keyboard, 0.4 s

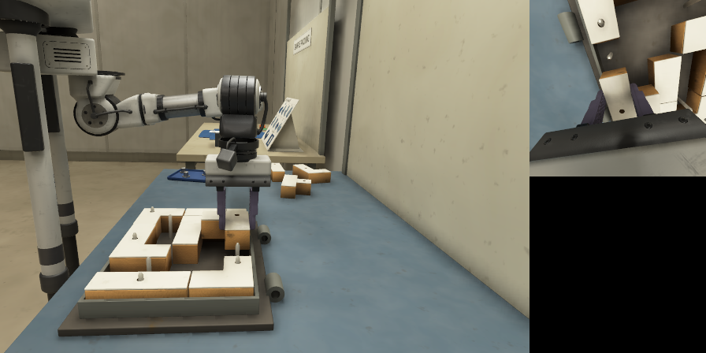R -42 238 586, 0 100 0, -100 0 -9, 43. Base. Camera 316, 1 25 97, 100 -3 0

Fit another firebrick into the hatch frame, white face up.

> f10 x10
